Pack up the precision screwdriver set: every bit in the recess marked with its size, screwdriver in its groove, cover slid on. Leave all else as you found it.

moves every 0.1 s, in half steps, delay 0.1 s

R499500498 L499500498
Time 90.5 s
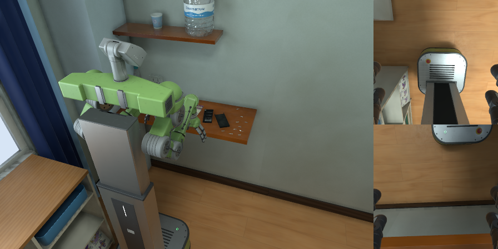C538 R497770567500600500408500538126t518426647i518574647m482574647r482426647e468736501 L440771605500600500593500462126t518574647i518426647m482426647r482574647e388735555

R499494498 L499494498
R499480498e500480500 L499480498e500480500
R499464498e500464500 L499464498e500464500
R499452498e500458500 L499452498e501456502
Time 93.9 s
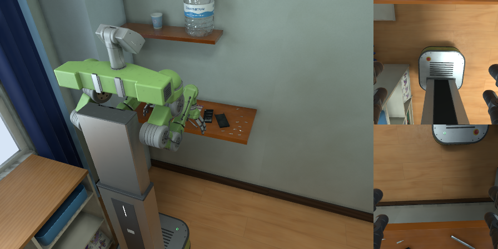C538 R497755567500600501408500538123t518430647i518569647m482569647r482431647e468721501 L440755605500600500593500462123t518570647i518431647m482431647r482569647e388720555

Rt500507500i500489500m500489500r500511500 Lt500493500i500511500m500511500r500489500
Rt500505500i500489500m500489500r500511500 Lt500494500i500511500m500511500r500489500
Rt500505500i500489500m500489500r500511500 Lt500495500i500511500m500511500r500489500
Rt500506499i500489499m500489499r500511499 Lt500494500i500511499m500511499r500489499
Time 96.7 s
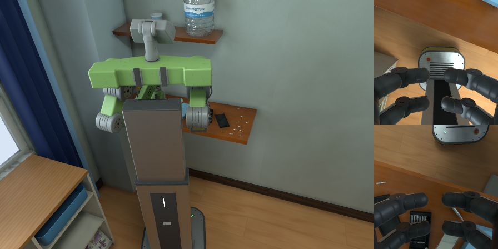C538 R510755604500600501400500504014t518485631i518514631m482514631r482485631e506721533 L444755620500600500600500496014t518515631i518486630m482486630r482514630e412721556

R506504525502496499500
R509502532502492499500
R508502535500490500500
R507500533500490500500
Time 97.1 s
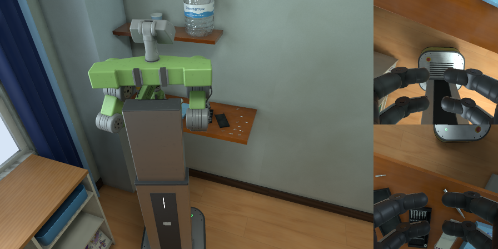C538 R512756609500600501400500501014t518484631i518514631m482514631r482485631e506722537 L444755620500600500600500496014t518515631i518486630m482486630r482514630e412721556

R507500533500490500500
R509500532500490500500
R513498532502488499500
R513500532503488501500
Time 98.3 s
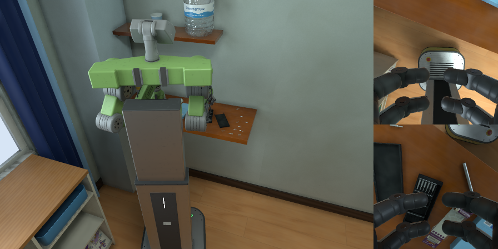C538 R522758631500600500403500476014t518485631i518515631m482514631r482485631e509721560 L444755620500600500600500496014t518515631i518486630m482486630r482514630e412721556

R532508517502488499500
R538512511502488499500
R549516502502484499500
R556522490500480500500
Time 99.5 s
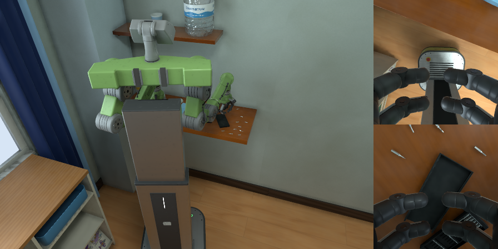C538 R556775633499600499424499435014t518485631i518515631m482515631r482485631e520726567 L443755620500600500600500496014t518515631i518486630m482486630r482514630e412721556

R593542559502466496500
R583540551503468498500
R554534532503476498500
R524526515505488497500
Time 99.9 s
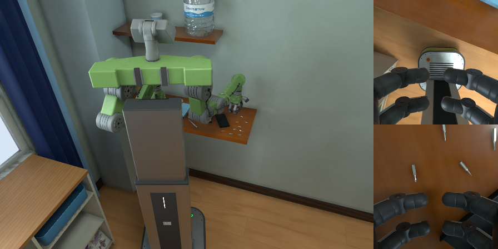C538 R576785646498600499443498418014t518485631i518515631m482515631r482485631e534723583 L444755621500600500600500496014t518515631i518486630m482486630r482514630e412721556

R505516504
R497502499502498496500
hold
hold
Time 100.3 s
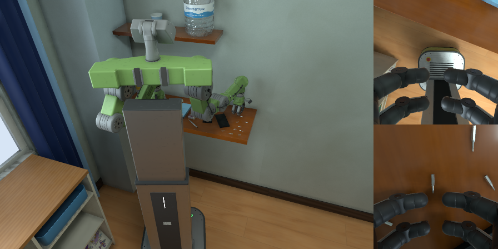C538 R580789648500600500448500414014t518485631i518515631m482515631r482485631e536723585 L444755620500600500600500496014t518515631i518486630m482486630r482514630e412721555

hold
hold
hold
R498496497
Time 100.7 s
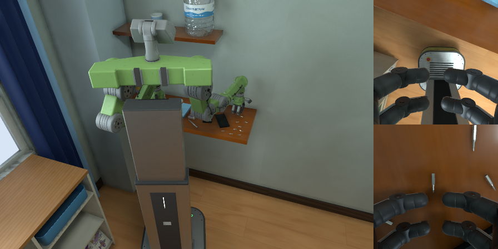C538 R580789648500600500448500414014t518485631i518515631m482515631r482485631e536723584 L444755620500600500600500496014t518515631i518486630m482486630r482514630e412721556

hold
hold
hold
R505508497500502500500
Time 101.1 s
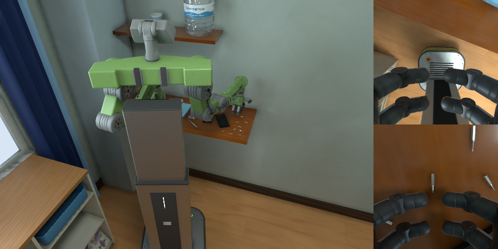C538 R580789648500600500448500414014t518485631i518515631m482515631r482485631e536723584 L444755620500600500600500496014t518515631i518486630m482486630r482514630e412721556

R509518496498504501500
R507522496
R503518498500502500500
R501510497
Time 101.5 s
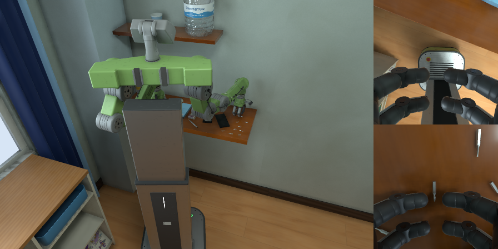C538 R582793648499600499447499415014t518485631i518515631m482515631r482485631e537724585 L444755620500600500600500496014t518515631i518486630m482486630r482514630e412721556

hold
hold
hold
hold
R499500498
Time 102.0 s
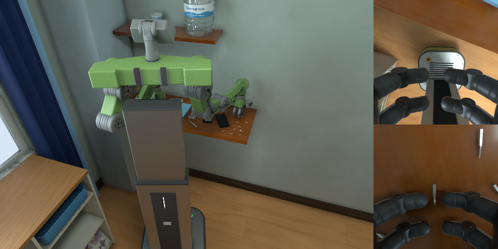C538 R582794648500600499446499416014t518485631i518515631m482515631r482485631e537724585 L444755620500600500600500496014t518515631i518486630m482486630r482514630e412721556

R499504498
R498506497
R496506498
R496506498
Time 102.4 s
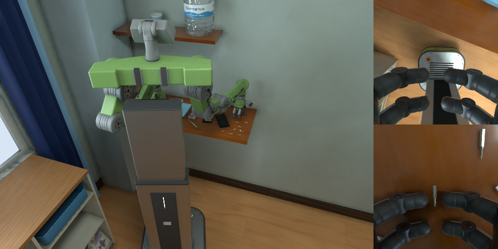C538 R582795648500600499446499416014t518485631i518515631m482515631r482485631e537725585 L444755620500600500600500496014t518515631i518486630m482486630r482514630e412721556

R497506499
R499506498
R498508497
R499498498r500499500
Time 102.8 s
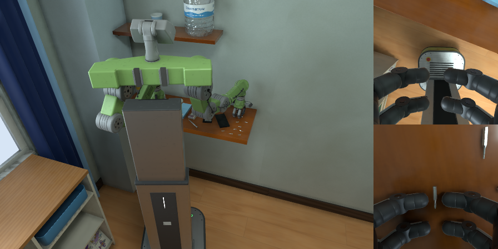C538 R582796648500600500446500416014t518485630i518515631m482515631r482486630e538725586 L444755620500600500600500496014t518515631i518486630m482486630r482514630e412721556

hold
hold
hold
hold
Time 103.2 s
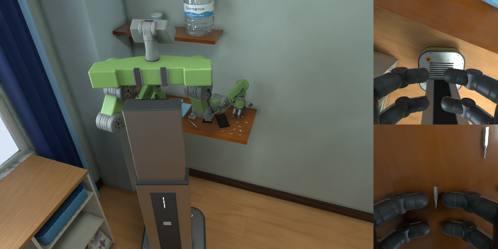C538 R582796648500600499446499416014t518485631i518515631m482515631r482485630e538725586 L444755621500600500600500496014t518515631i518486630m482486630r482514630e412721556

hold
R498500497
R497500495502500499500
R497502495t500503500i500497500m500497500r500503500
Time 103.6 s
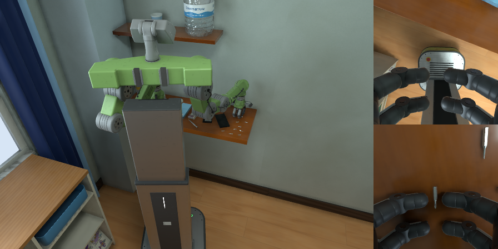C538 R582796648500600499446499416014t518485631i518515631m482515631r482485630e538725586 L444755620500600500600500496014t518515631i518486630m482486630r482514630e412721556

Rt500505500i500495500m500495500r500505500
Rt500505500i500495500
Rt500504500i500495500m500495500r500505500
Rt500503500i500495500m500495500r500505500
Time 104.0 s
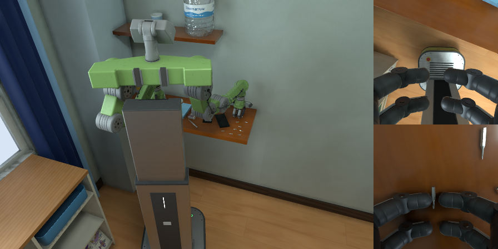C538 R582796647500600500446500416006t518489630i518511630m482511630r482489630e537725585 L444755620500600500600500496014t518515631i518486630m482486630r482514630e412721556

Rt500503500i500495500m500495500r500505500
Rt500503500r500505500
Rt500499500i500499500m500499500r500501500
R496502498t500501499i500496498m500497498r500503498
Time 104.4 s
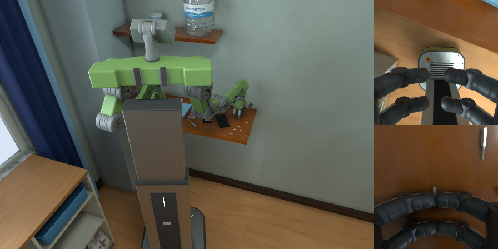C538 R582796648500600500446500416000t518492631i518507631m482506631r482493631e537725585 L444755620500600500600500496014t518515631i518486630m482486630r482514630e412721556

Rt500502498i500495497m500495497r500504497
Rt500503498i500495497m500495497r500505497
Rt500504498i500494497m500494497r500506497
Rm500494497
Rt500505497i500493496m500493496r500507496
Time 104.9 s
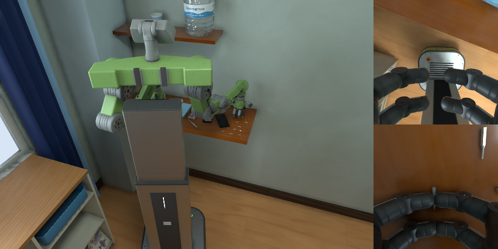C538 R582797648500600500446500416000t518492630i518506630m482506630r482494630e537725585 L444755620500600500600500496014t518515631i518486630m482486630r482514630e412721556

hold
R498498497
R496482498503506501500
R490460499504514500500
R464444504509530499500
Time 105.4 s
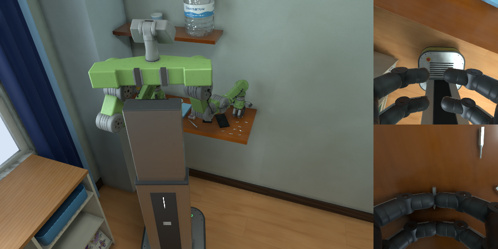C538 R582795647500600501445501417000t518492630i518506630m482506630r482494630e537726584 L444755621500600500600500496014t518515631i518486630m482486630r482514630e412721556

R433440510514548500500
R407460515518556502500
R394486516518556505500
R390498518516556506500
